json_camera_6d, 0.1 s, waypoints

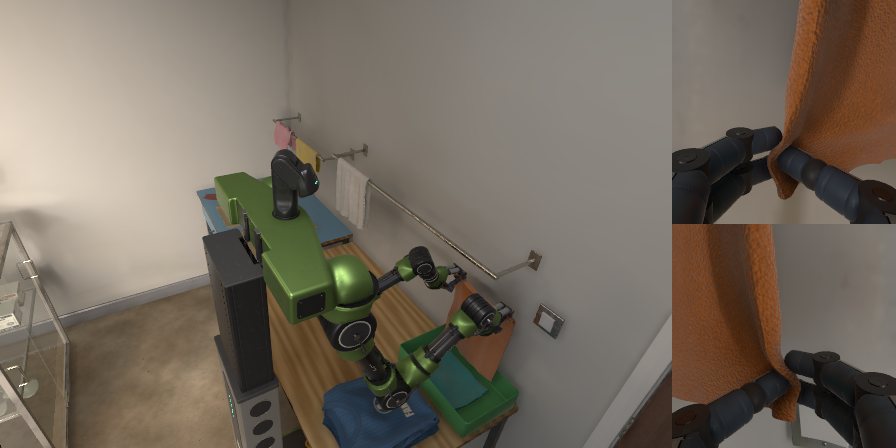R 561 302 1318, 76 -4 64, 29 -88 -39, 0, tips 0 -5 140, 12 9 145, -12 9 145. L 459 198 1471, 87 6 49, -28 88 39, 0, tips 0 4 139, 12 -10 144, -12 -9 144. Base. Camera 1349, 3 -84 -54
{"right": {"position": [0.561, 0.302, 1.318], "rotation": [-0.578, -0.481, 0.659, 0.285, -0.876, -0.389], "gripper": 0.000, "thumb": [0.000, -0.005, 0.140], "index": [0.012, 0.009, 0.145], "middle": [-0.012, 0.009, 0.145]}, "left": {"position": [0.459, 0.198, 1.471], "rotation": [0.409, 0.479, -0.776, -0.283, 0.876, 0.392], "gripper": 0.000, "thumb": [0.000, 0.004, 0.139], "index": [0.012, -0.010, 0.144], "middle": [-0.012, -0.009, 0.144]}, "base": [0.000, 0.000, 0.000]}

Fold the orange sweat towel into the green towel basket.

{"right": {"position": [0.559, 0.328, 1.333], "rotation": [-0.575, -0.491, 0.655, 0.355, -0.871, -0.341], "gripper": 0.000, "thumb": [0.000, 0.016, 0.127], "index": [0.012, -0.012, 0.133], "middle": [-0.012, -0.013, 0.134]}, "left": {"position": [0.457, 0.224, 1.486], "rotation": [0.411, 0.472, -0.780, -0.355, 0.871, 0.340], "gripper": 0.000, "thumb": [0.000, -0.015, 0.128], "index": [0.012, 0.010, 0.134], "middle": [-0.012, 0.010, 0.134]}, "base": [0.000, -0.001, 0.000]}
